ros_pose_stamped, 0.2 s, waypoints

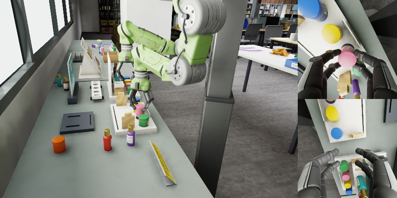R 353 -109 169, 0 0 -100, 94 35 0, 40, tips 18 -28 146, 18 28 146, -18 28 146, -18 -28 146. L 229 55 85, 0 1 -100, -99 15 0, 30, tips 19 23 146, 18 -23 146, -18 -21 146, -18 21 146. Base. Camera -35 974 536, 22 -89 -39, -97 -25 3
right_pose: {position: {x: 0.3531, y: -0.1090, z: 0.1691}, orientation: {x: -0.572, y: -0.820, z: -0.001, w: 0.000}}
right_gripper: {position: 0.0404}
right_thumb: {thumb_x: 0.0181, thumb_y: -0.0280, thumb_z: 0.1461}
right_index: {index_x: 0.0184, index_y: 0.0284, index_z: 0.1460}
right_middle: {middle_x: -0.0184, middle_y: 0.0282, middle_z: 0.1465}
right_ring: {ring_x: -0.0184, ring_y: -0.0280, ring_z: 0.1463}
left_pose: {position: {x: 0.2293, y: 0.0547, z: 0.0847}, orientation: {x: -0.652, y: 0.758, z: 0.005, w: 0.005}}
left_gripper: {position: 0.0298}
left_thumb: {thumb_x: 0.0187, thumb_y: 0.0227, thumb_z: 0.1459}
left_index: {index_x: 0.0184, index_y: -0.0231, index_z: 0.1459}
left_middle: {middle_x: -0.0184, middle_y: -0.0215, middle_z: 0.1462}
left_ring: {ring_x: -0.0184, ring_y: 0.0212, ring_z: 0.1460}
base: {forward: 0.0000, left: 0.0000, turn_left: 0.000}

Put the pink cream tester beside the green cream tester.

right_pose: {position: {x: 0.3529, y: -0.1094, z: 0.1691}, orientation: {x: -0.572, y: -0.820, z: -0.003, w: -0.004}}
right_gripper: {position: 0.0406}
right_index: {index_x: 0.0184, index_y: 0.0281, index_z: 0.1459}
right_middle: {middle_x: -0.0184, middle_y: 0.0280, middle_z: 0.1465}
right_ring: {ring_x: -0.0184, ring_y: -0.0282, ring_z: 0.1463}
left_pose: {position: {x: 0.2285, y: 0.0529, z: 0.0811}, orientation: {x: -0.650, y: 0.760, z: 0.005, w: 0.003}}
left_gripper: {position: 0.0154}
left_thumb: {thumb_x: 0.0185, thumb_y: 0.0156, thumb_z: 0.1439}
left_index: {index_x: 0.0184, index_y: -0.0120, index_z: 0.1422}
left_middle: {middle_x: -0.0184, middle_y: -0.0099, middle_z: 0.1425}
left_ring: {ring_x: -0.0184, ring_y: 0.0100, ring_z: 0.1423}
base: {forward: 0.0000, left: 0.0001, turn_left: 0.000}
